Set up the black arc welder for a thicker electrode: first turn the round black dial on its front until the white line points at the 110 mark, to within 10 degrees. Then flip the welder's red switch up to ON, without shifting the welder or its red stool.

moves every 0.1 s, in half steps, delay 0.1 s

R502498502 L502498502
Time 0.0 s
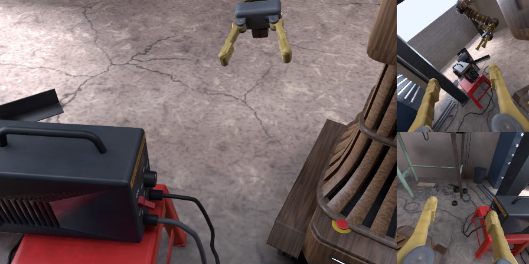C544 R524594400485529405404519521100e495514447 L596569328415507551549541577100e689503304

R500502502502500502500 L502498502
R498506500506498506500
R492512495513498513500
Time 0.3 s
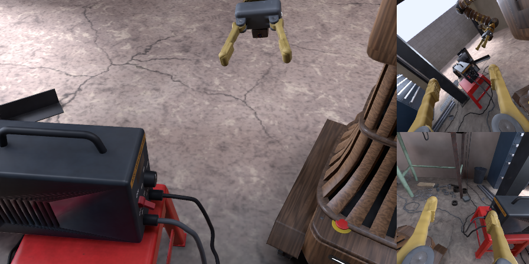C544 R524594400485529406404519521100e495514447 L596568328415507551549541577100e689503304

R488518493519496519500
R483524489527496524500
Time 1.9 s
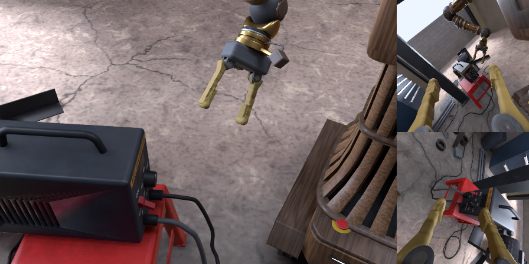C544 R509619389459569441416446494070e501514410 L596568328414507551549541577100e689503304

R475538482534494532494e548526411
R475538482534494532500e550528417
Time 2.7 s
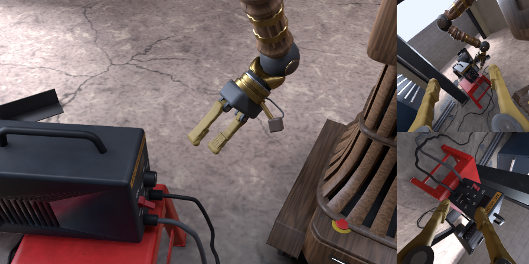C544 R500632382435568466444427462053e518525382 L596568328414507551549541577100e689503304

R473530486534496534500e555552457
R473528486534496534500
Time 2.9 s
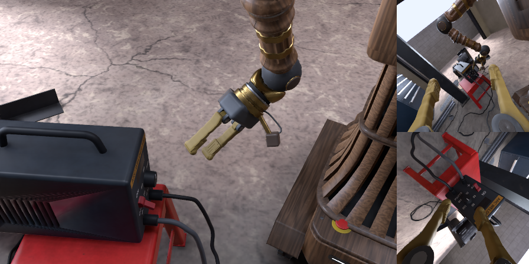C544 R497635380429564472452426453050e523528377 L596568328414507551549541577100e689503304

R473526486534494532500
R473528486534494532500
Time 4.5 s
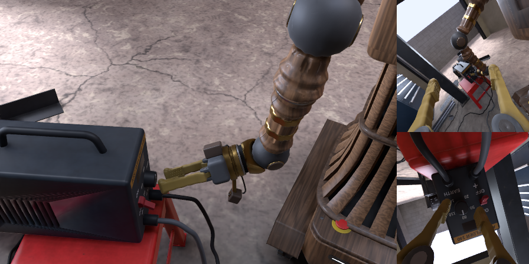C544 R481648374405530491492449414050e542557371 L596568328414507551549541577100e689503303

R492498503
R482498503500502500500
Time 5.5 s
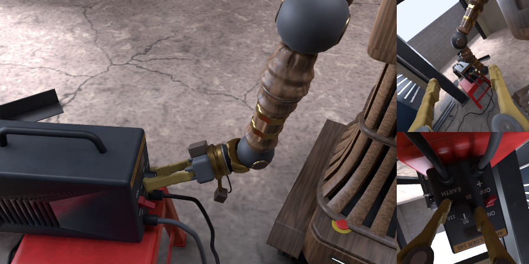C544 R473648374405530492492449414050e538557373 L596568328414507551549541577100e689503303

hold
hold
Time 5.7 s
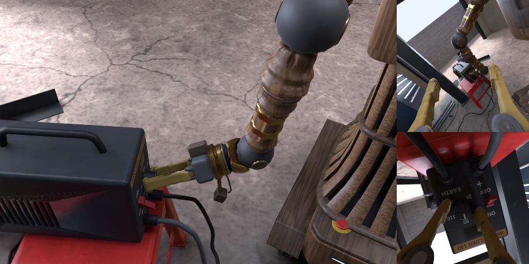C544 R473648374405530492492449414049e538557373 L596568328414507551549541577100e689503303

hold
hold
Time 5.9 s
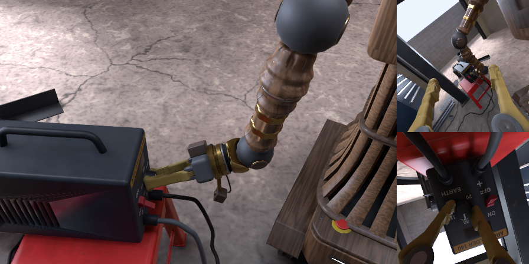C544 R473648374405530492492448415033e538557373 L596568328414507551549541577100e689503303

hold
R502496500498500502500
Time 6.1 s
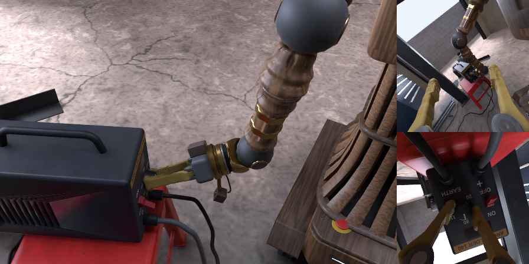C544 R473648374405530492492448415032e538557373 L596568328414507551549541577100e689503303

R502496500496500502500
R502496500492500501500
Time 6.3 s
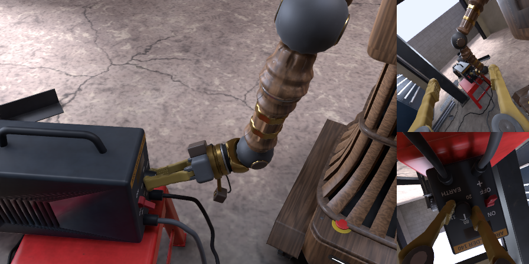C544 R473648374405530491492448415032e538557373 L596568328414507551549541577100e689503303

R502496500482500503500
R502496500472500504500
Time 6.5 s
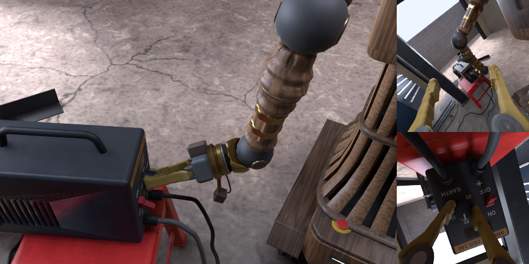C544 R473648374405529491492447416032e538557373 L596568328414507551549541577100e689503303

R502496500462500504500
R502496500458500505500
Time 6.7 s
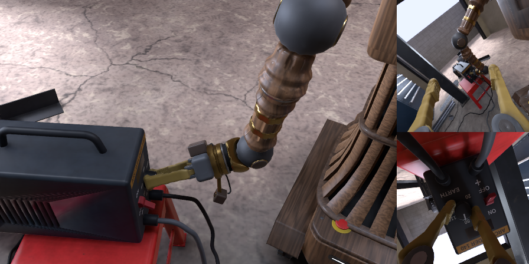C544 R473648374405528489492441420032e538558374 L596568328414507551549541577100e689503303

R502496500456500505500
R502496500456500505500
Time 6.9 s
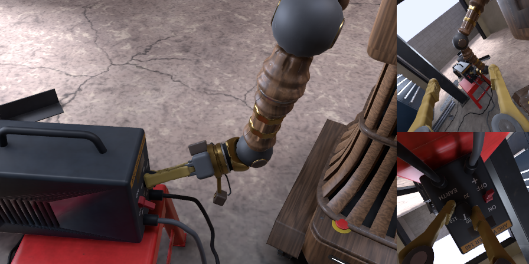C544 R473648374404525486493431428032e537559375 L596568328414507551549541577100e689503303

R502496500456500505500
R502496500456500505500
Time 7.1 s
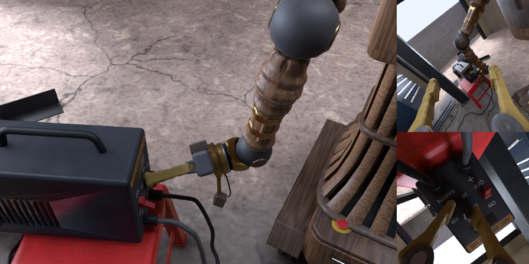C544 R473648374404522482494422438032e537561376 L596568328414507551549541577100e689503303

R502496500456500505500
R502496500456500505500
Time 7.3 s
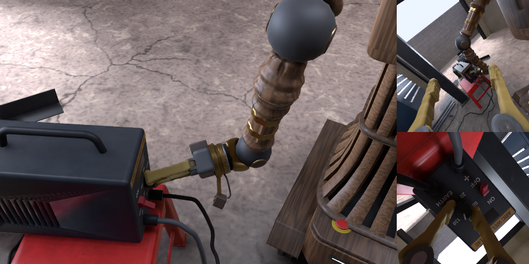C544 R473648374404518480495414449032e536563377 L596568328414507551549541577100e689503303

R502494500456500505500
R502494500456500505500
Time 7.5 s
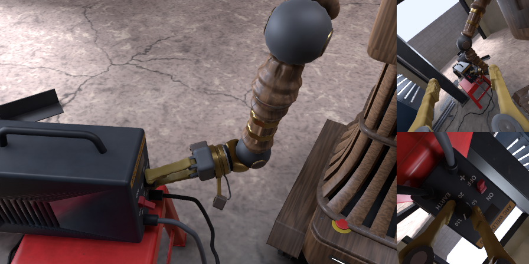C544 R473648374403514478496408461032e536565379 L596568328414507551549541577100e689503303

R502494500456500505500
R502494500456500505500
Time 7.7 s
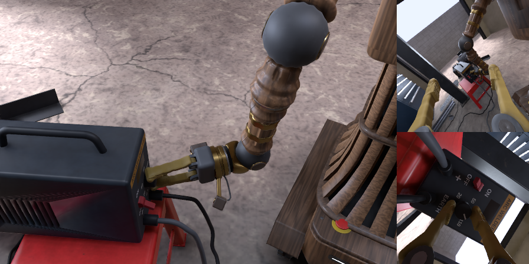C544 R473648374403509476497404474032e536568380 L596568328414507551549541577100e689503303

R502494500456500505500
R502494500456500505500
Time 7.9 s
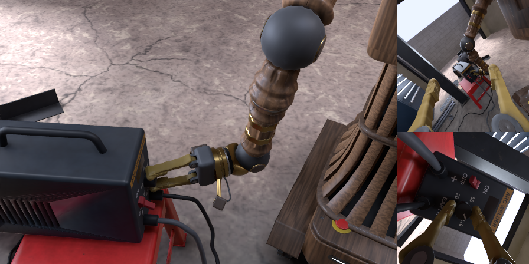C544 R473648374403505475498401487032e535570382 L596568328414507551549541577100e689503303

R502494500462500504500
R502494500472500502500
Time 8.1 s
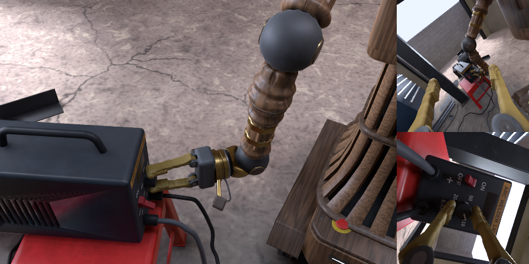C544 R473648374403500475500400500032e535572384 L596568328414507551549541577100e689503303

R502494500484500503500
R502494500492500501500
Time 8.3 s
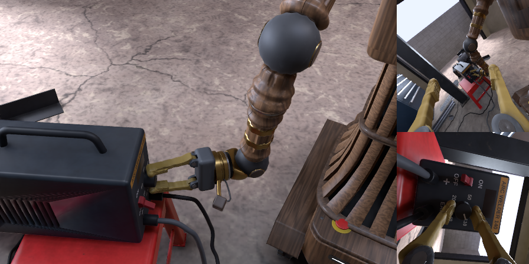C544 R473648374403497475500401510032e535574385 L596568328414507551549541577100e689503303

hold
hold
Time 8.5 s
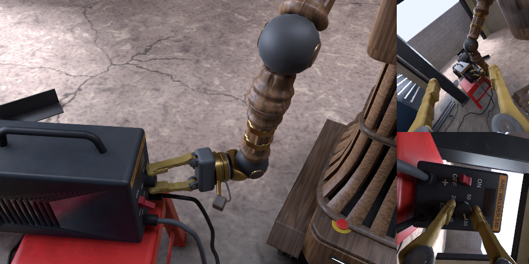C544 R473648374403496476501401513032e535575385 L596568328414507551549541577100e689503303

R502494500500500500517
hold
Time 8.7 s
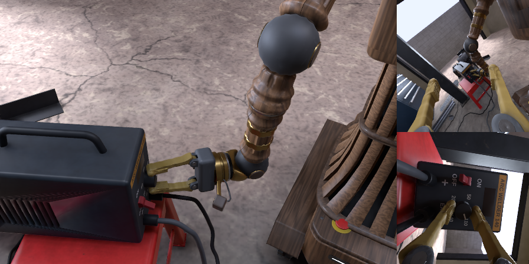C544 R473648374403496476501401514032e535575385 L596568328414507551549541577100e689503303

hold
hold
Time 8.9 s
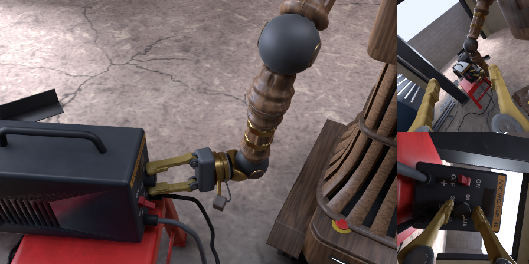C544 R473647374403495475501401514048e535574385 L596568328414507551549541577100e689503303

hold
R502498502
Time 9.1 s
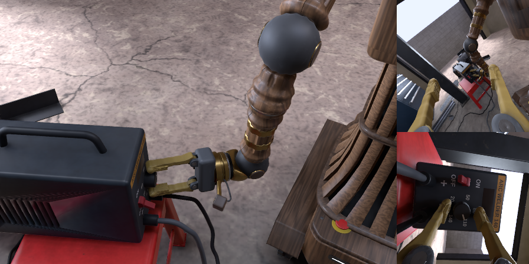C544 R473647374403496476501401514050e535574385 L596568328414507551549541577100e689503303

R502498500
R506498494
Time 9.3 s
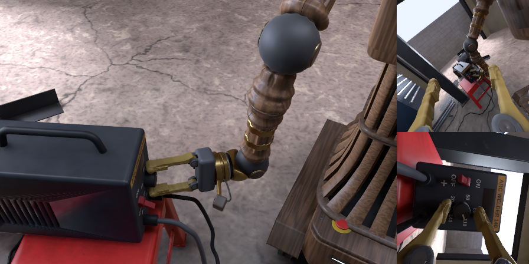C544 R473647374403496476501401514050e535574385 L596568328414507551549541577100e689503303

R511498485502500498500
R516498469507500492500
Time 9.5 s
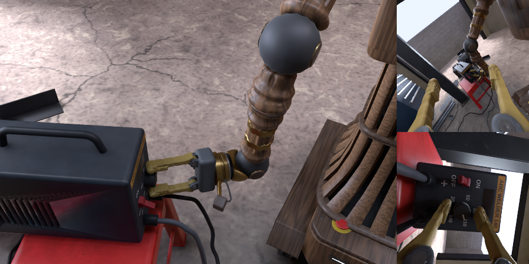C544 R474648374403496476501401514050e536574385 L596568328414507551549541577100e689503303

R519498451513498485495
R514500445517498479500
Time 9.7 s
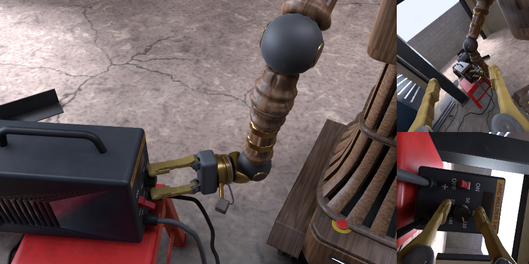C544 R475648371403498475499401512050e536573384 L596568328414507551549541577100e689503303

R506504446517498479493
R495506460513500485500
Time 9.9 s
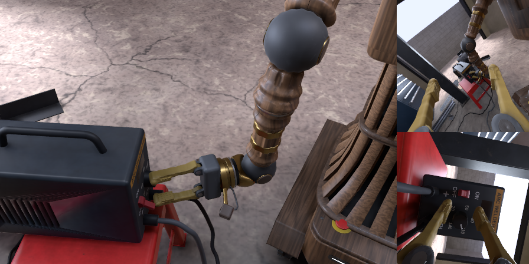C544 R476648366403505475493400507045e537569381 L596568328414507551549541577100e689503303

R486506471509500491500
R487504483
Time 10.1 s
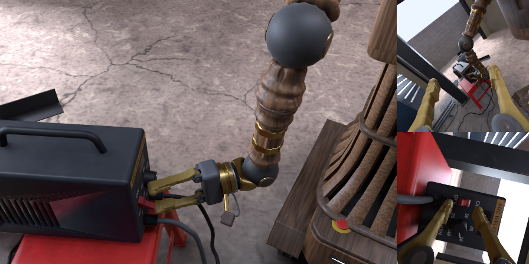C544 R476649362404511475488401503043e537567379 L596568328414507551549541577100e689503303

R490502493
hold
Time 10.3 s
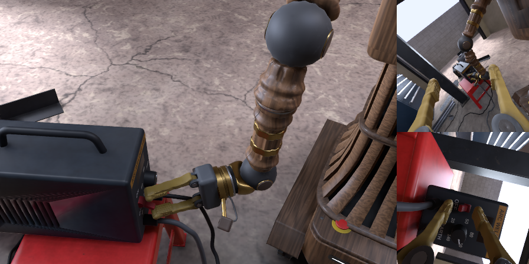C544 R474649360404513475486401501043e536566379 L596568328414507551549541577100e689503303

R498498502500500500497
hold
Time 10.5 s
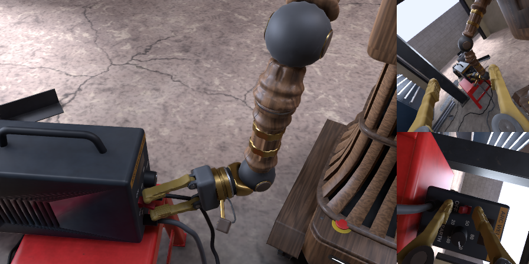C544 R474650360404513475486401501043e536567379 L596568328414507551549541577100e689503303

R500496502500500500460
R502496502498500500461
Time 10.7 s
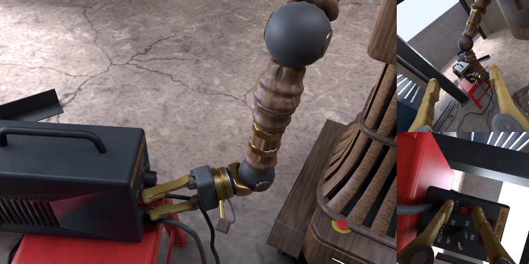C544 R474650359404513475486401501040e536567379 L596568328414507551549541577100e689503303

hold
hold
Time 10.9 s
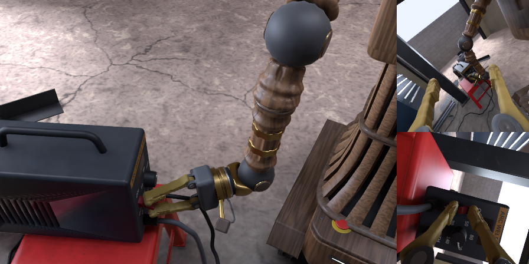C544 R474649359404513475487401501019e536566379 L596568328414507551549541577100e689503303

hold
R504508504500500494500
